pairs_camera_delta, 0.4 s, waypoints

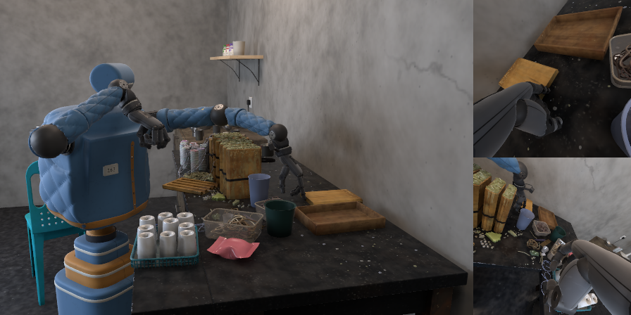R -274 -26 1366, 1 97 22, 95 6 -30, 7, tips 17 30 108, 25 62 109, 6 44 75, -13 41 67. L 187 126 1579, -32 92 22, -91 -36 20, 41, tips 24 -42 123, 31 -123 115, 6 -75 125, -15 -72 121. Camera 1360, 0 -97 -22

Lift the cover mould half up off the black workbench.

R: position x=+0 y=+0 z=+0 grip=-1 thumb thumb_x=+0 thumb_y=+0 thumb_z=+1 index index_x=+0 index_y=+0 index_z=+0 middle middle_x=+0 middle_y=+0 middle_z=+0 ring ring_x=+0 ring_y=+0 ring_z=+0 | L: position x=+16 y=+5 z=+6 rotation rx=+0.4 ry=+0.3 rz=-4.9 grip=+1 thumb thumb_x=+0 thumb_y=+1 thumb_z=+1 index index_x=+0 index_y=-1 index_z=-1 middle middle_x=+0 middle_y=+1 middle_z=+0 ring ring_x=+0 ring_y=+0 ring_z=+0
